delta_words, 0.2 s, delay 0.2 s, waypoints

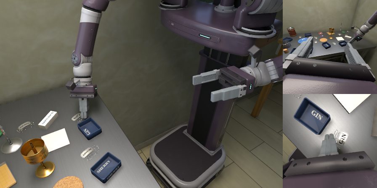R -236 560 582, -2 89 -46, -100 0 4, 0. L 178 341 462, -96 7 -26, -25 15 96, 94. Camera 577, -1 62 79, 100 2 0

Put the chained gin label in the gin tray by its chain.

R left 1 open 4 L right 0 tipaway 0
